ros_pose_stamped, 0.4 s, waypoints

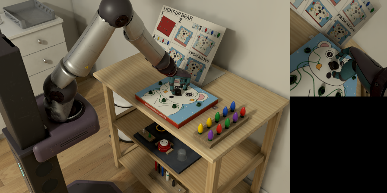R 561 -80 58, 2 -3 -100, 100 4 2, 46, tips 15 15 124, 25 77 126, 6 76 125, -10 41 60, -22 40 54. Base. Camera -244 -885 876, 48 64 -60, 77 -63 -5
pose: {position: {x: 0.5609, y: -0.0799, z: 0.0582}, orientation: {x: 0.693, y: 0.720, z: -0.001, w: 0.018}}
gripper: {position: 0.0463}
thumb: {thumb_x: 0.0152, thumb_y: 0.0153, thumb_z: 0.1241}
index: {index_x: 0.0248, index_y: 0.0771, index_z: 0.1256}
middle: {middle_x: 0.0062, middle_y: 0.0762, middle_z: 0.1252}
ring: {ring_x: -0.0098, ring_y: 0.0408, ring_z: 0.0600}
little: {little_x: -0.0218, little_y: 0.0403, little_z: 0.0543}
base: {forward: 0.0000, left: 0.0000, turn_left: 0.000}

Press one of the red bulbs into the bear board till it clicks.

pose: {position: {x: 0.5325, y: -0.2095, z: 0.1025}, orientation: {x: 0.801, y: 0.593, z: 0.025, w: 0.083}}
gripper: {position: 0.0448}
thumb: {thumb_x: 0.0150, thumb_y: 0.0170, thumb_z: 0.1239}
index: {index_x: 0.0238, index_y: 0.0761, index_z: 0.1256}
middle: {middle_x: 0.0061, middle_y: 0.0769, middle_z: 0.1254}
ring: {ring_x: -0.0098, ring_y: 0.0404, ring_z: 0.0652}
little: {little_x: -0.0215, little_y: 0.0397, little_z: 0.0583}
base: {forward: 0.0000, left: -0.0001, turn_left: 0.000}
